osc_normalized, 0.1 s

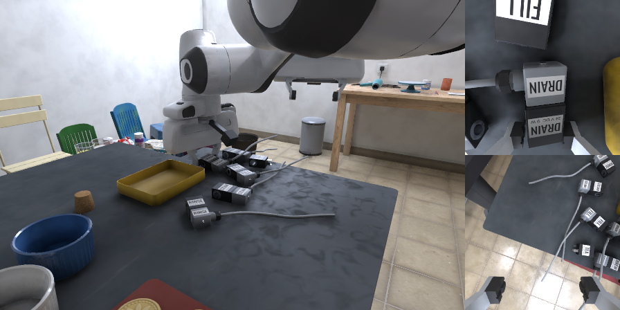R 588 -120 173, -24 42 -88, 87 50 0, 80. L 775 43 17, -6 1 -100, 9 100 0, 37. Camera 276 493 269, 63 -70 -34, -74 -67 1

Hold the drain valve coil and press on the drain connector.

[0.000, 0.000, 0.000, 0.000, 0.000, 0.000, -1.00, 0.000, 0.000, 0.000, 0.000, 0.000, 0.000, -0.12]
